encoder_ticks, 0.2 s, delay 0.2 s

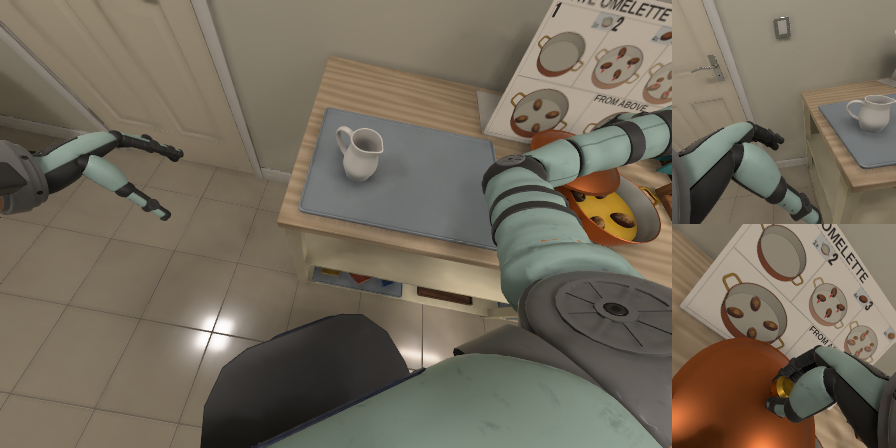R joints 64 45 89 86 22 -125 -5, 362 -735 87, 1 0 -100, 73 -69 0, 13, tips 13 25 104, 20 51 106, 5 50 105. L joints 66 81 -36 139 90 -63 98, 452 106 145, -11 -56 -82, -98 20 0, 81, tips 13 10 103, 18 -89 104, 3 -89 105. Torso joints 123. Base. Camera 213 -27 422, 36 -22 -90, -33 -94 10
2778,2564,3065,3023,2303,624,1995,13,13,25,104,20,51,106,5,50,105,2802,2966,1639,3629,3071,1328,3164,81,13,10,103,18,-89,104,3,-89,105,123,0,0,2048

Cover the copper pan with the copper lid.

2804,2609,3096,3045,2314,556,1975,1,15,42,99,17,37,100,5,46,104,2801,2967,1640,3631,3071,1329,3165,81,13,10,103,18,-89,104,3,-89,105,124,0,0,2048
